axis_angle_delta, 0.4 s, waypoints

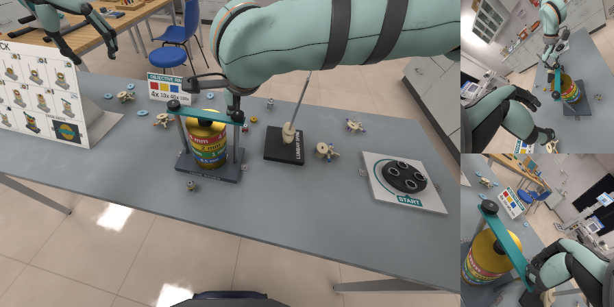R 549 -3 217, 0 0 -100, 100 -1 0, 11, tips 23 35 98, 17 57 108, 3 59 105. L 568 258 332, -1 -1 -100, -43 90 0, 45, tips 13 -10 104, 18 -68 105, 3 -67 105. Base. Head 0 36. Camera 223 6 478, 62 0 -79, 0 -100 1

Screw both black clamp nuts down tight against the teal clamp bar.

right position: -0.3 -0.6 -0.3; rotation: -0.17 0.82 0.54 0.3; gripper: 4.9; thumb: -1.0 -2.7 0.6; index: 0.0 1.2 -0.1; middle: 0.0 0.9 0.0
left position: 0.0 -0.4 0.1; rotation: 0.96 -0.25 -0.13 0.2; gripper: 4.5; thumb: 0.0 0.0 0.0; index: 0.0 0.0 0.0; middle: 0.0 0.0 0.0
base: 0.0 -0.1 -0.1
